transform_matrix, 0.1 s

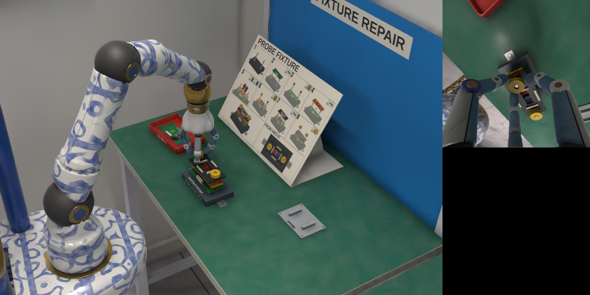R 446 211 91, -1 0 -100, 64 -77 -1, 37, tips 0 -25 146, 23 13 147, -26 10 147. Base. Camera -8 -1093 1131, 30 75 -60, 93 -37 0
matrix: 0.766 0.643 -0.012 0.446 0.643 -0.766 0.003 0.211 -0.007 -0.010 -1.000 0.091; gripper: 0.037; thumb: 0.000 -0.025 0.146; index: 0.023 0.013 0.147; middle: -0.026 0.010 0.147
base: 0.000 0.000 0.000

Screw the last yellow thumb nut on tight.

matrix: 0.350 0.937 -0.010 0.447 0.937 -0.350 0.005 0.211 0.001 -0.012 -1.000 0.091; thumb: 0.000 -0.027 0.147; index: 0.024 0.013 0.146; middle: -0.024 0.014 0.147
